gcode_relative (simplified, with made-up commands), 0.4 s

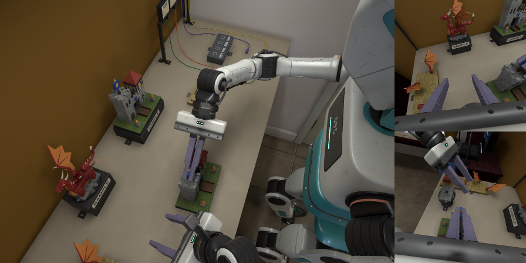R 465 173 1030, 0 74 -67, 100 2 2, 5. L 482 326 996, 70 -12 -70, -17 -99 0, 64. Base. Camera 348 447 1715, 17 -51 -84, -95 -32 0

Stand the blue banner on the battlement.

T1 G91 G1 X-0.2 Y-0.3 Z-9.5 A0.0 B0.0 C0.0 S0.0
